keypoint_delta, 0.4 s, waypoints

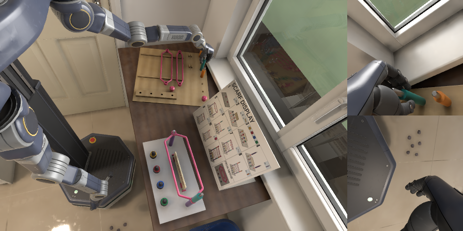R -328 1192 178, -80 58 18, 47 78 -42, 96, tips 15 -12 123, 21 106 124, 4 106 125, -13 107 122, -28 104 102. L 288 828 906, 0 100 0, -90 0 -43, 19, tips 15 -29 124, 21 -63 126, 4 -63 126, -12 -64 122, -27 -66 109. Base. Camera 1656, 10 85 52, 99 -12 0

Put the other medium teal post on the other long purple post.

R500500499500501501501500501t500500500 L501500500516499509481499492t500498500i500505499m500505500r500510500l500510500 B500500500
